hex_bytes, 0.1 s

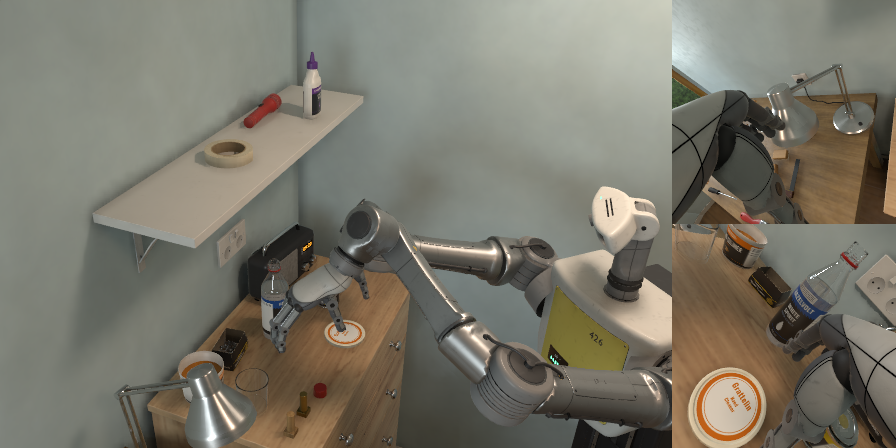R 47 1098 1505, -2 100 0, -100 -2 -9, 104, tips 9 -10 133, 25 113 135, 7 112 136, -11 43 71. L -33 790 976, 0 100 0, 92 0 38, 104, tips 9 10 133, 25 -112 135, 7 -113 135, -11 -113 131. Camera 1211, 1 50 87, 100 -2 0

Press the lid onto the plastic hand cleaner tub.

8657F28A380380181D0008008008008008008008008008008008008007F98027FE800800800000800800800800800800800800800800800800
